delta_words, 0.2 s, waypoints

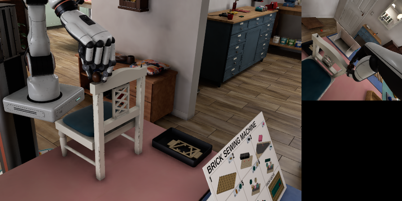R -148 317 817, 0 100 -1, 91 -1 -41, 10, tips 22 45 176, 22 90 178, 9 64 89, -14 61 80, -31 59 72. Base. Camera 1460, 2 44 90, 100 -5 0

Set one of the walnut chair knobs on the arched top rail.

R down 1 tipaway 0 open 4t500497500i500503500m500500500r499500499l501500500 B500500500
